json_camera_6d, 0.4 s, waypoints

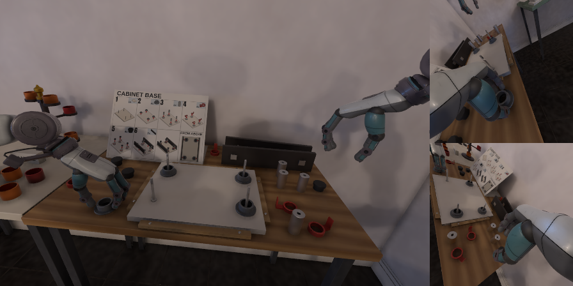R 350 16 514, -5 90 42, -58 -37 72, 52, tips 21 22 153, 34 94 154, 9 94 154. L -326 170 563, -5 90 43, -99 1 -14, 49, tips 21 -24 153, 33 -93 154, 9 -93 154. Camera 436, 5 -90 -43
{"right": {"position": [0.350, 0.016, 0.514], "rotation": [-0.811, 0.211, -0.546, -0.583, -0.372, 0.722], "gripper": 0.052, "thumb": [0.021, 0.022, 0.153], "index": [0.034, 0.094, 0.154], "middle": [0.009, 0.094, 0.154]}, "left": {"position": [-0.326, 0.170, 0.563], "rotation": [0.133, 0.431, -0.893, -0.990, 0.010, -0.143], "gripper": 0.049, "thumb": [0.021, -0.024, 0.153], "index": [0.033, -0.093, 0.154], "middle": [0.009, -0.093, 0.154]}}

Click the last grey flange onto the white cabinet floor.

{"right": {"position": [0.350, 0.016, 0.514], "rotation": [-0.811, 0.210, -0.546, -0.583, -0.372, 0.722], "gripper": 0.051, "thumb": [0.021, 0.022, 0.153], "index": [0.034, 0.094, 0.154], "middle": [0.009, 0.094, 0.154]}, "left": {"position": [-0.326, 0.170, 0.563], "rotation": [0.133, 0.431, -0.892, -0.990, 0.010, -0.143], "gripper": 0.026, "thumb": [0.021, -0.036, 0.153], "index": [0.033, -0.081, 0.154], "middle": [0.009, -0.081, 0.154]}}
